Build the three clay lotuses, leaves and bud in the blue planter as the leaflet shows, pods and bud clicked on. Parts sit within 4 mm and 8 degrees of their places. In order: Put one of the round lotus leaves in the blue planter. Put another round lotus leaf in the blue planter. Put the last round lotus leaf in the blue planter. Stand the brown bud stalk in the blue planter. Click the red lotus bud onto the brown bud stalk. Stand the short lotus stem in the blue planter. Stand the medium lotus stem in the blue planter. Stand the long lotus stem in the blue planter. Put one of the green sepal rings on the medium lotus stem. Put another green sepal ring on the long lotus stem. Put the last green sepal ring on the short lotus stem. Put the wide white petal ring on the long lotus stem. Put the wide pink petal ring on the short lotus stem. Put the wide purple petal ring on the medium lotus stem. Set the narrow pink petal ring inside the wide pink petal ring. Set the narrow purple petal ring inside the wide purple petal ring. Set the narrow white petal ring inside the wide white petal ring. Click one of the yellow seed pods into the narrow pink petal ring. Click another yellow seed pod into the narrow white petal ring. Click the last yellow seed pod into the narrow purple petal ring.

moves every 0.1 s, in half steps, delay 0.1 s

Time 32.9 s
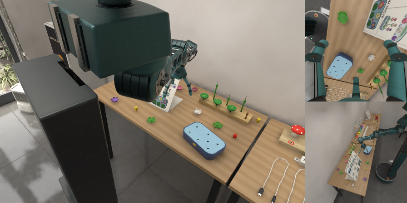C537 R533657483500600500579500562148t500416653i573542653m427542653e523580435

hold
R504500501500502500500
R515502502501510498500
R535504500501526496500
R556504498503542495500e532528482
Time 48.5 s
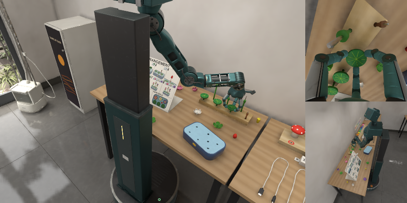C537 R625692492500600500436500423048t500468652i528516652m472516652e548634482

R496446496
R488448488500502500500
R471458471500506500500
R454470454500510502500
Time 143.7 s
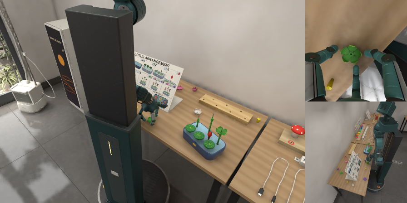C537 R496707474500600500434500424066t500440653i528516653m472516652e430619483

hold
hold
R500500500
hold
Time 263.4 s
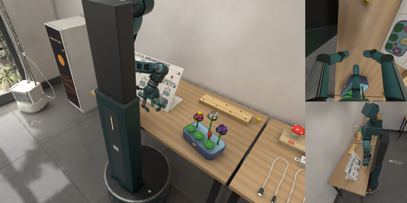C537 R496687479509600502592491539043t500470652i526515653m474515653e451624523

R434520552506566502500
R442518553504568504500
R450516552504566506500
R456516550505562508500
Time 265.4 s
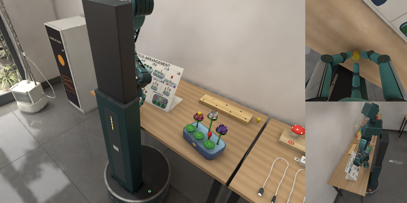C537 R474703502499600500583500444027t500478652i519511653m481511653e460617545

Rt500505500i495497500m505497500
Rt500505500i495497500m505497500
Rt500505500i495497499m505497499
Rt500501500i498499499m502499499
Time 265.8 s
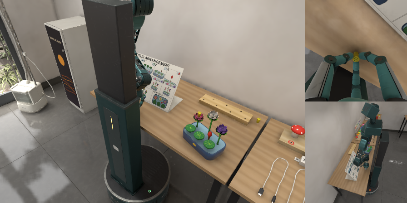C537 R474703502500600500583500444016t500484653i514508653m486508653e461618545

Rt500509496i488493493m513493493
Rt500517490i478487485m523487485
Rt500523486i471483478m529483478
R500494500i472484479
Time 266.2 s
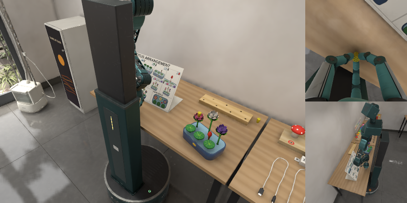C537 R474703502500600500583500444012t500485652i513507652m487507652e461618545

R502484500
R506470500498504498500
R510462499496510496500
R524468498493522493500
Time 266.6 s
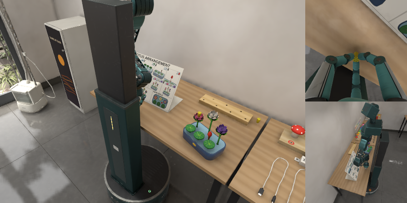C537 R475699502500600499582499443012t500486652i512507652m488507652e458616546

R538478497489534489500
R550486494489548487500
R559488491491560485500
R571488486495566486500
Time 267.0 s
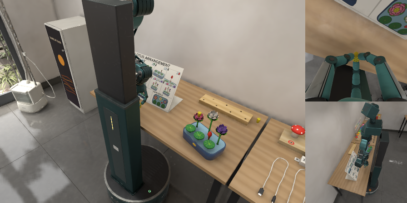C537 R483694500506599490562488422012t500486652i512507652m488507652e451616542

R577486484501570490500
R586480475505572494500
R596472468508570495500
R599466464510566497500
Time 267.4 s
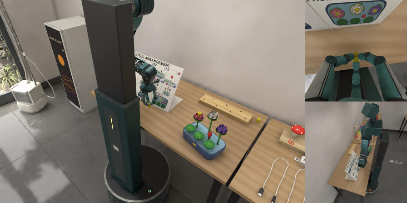C537 R500690496505599487515486402012t500486652i512507652m488507652e453623529

R599462458510564497500
R594460450510560499500
R590458446510556499500
R586456443508550497500
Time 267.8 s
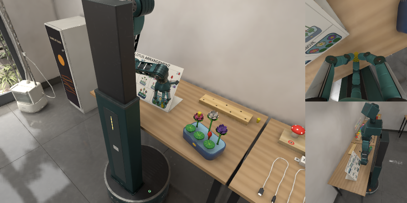C537 R520682487501600492469493405012t500486652i512507652m488507652e467631516

R583452441508544497500
R579450439506538498500
R577450437506534496500
R575448438504530496500
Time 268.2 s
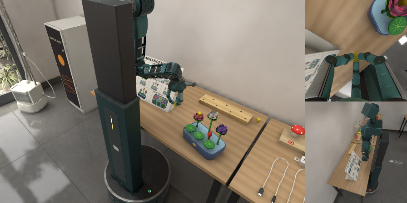C537 R538672474500600497441498419012t500486652i512507652m488507652e483634502

R573444438504526498500
R573444440502524498500
R571444438502522498500
R571446436500518498500
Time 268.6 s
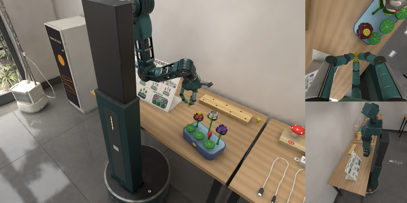C537 R554660461502600500426501432012t500486652i512507652m488507652e499632487

R571448434500514500500
R569456434
R563466435500502502500
R552480444498498502500
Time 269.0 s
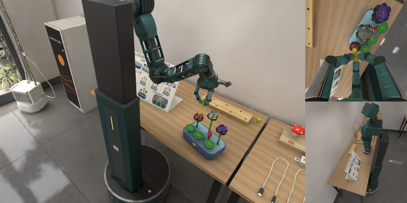C537 R569650447501600500421501438012t500486652i512507652m488507652e514624473

R539490457498496502500
R524502474
R511510489
R504508498
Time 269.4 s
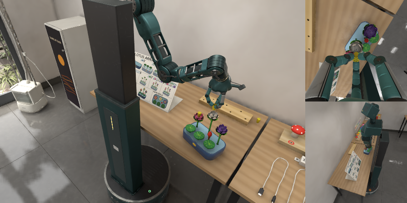C537 R576649438499600500422500437012t500486652i512507652m488507652e520620468

R500504500
hold
hold
R500506500502498500500
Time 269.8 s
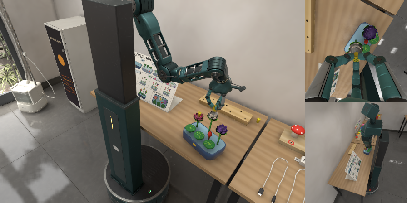C537 R576649438500600500422500437012t500486652i512507652m488507652e519620468

R500512500
R500518500502500500500
R500522500504500500500
R500522500
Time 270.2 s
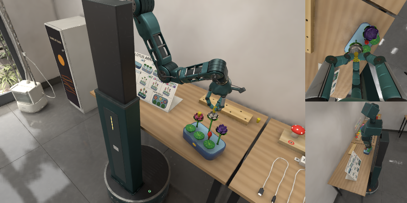C537 R576652438500600501423501437012t500486652i512507652m488507652e519621468

R500520500
R500516500
R498516502
R498516502
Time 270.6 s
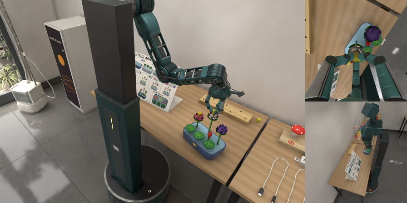C537 R577656438500600502423501437012t500486652i512507652m488507652e518621468

R498514502
R498518502
R498524502i473484481m527485480
hold
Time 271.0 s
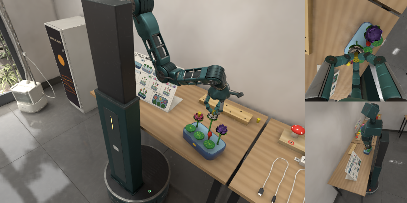C537 R576658438501600502423502436011t500486651i512507651m488507652e517622469

hold
R500510500
R500500500
R502500500
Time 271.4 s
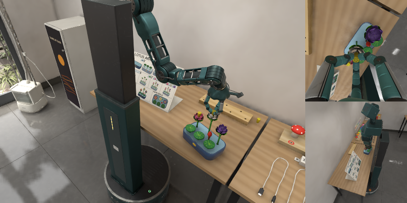C537 R576658438500600502423502436011t500486651i512507652m488507652e518622469

R502500500
Rt500521488i473484480m527484480
hold
hold
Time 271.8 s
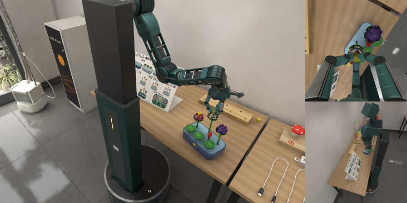C537 R576657438500600502423501437012t500486651i512507652m488507652e518622469

hold
Rt500516491i479488486m522488486
R500498500t500506497i492495496m508495496
Rt500499500i501500500m499500500
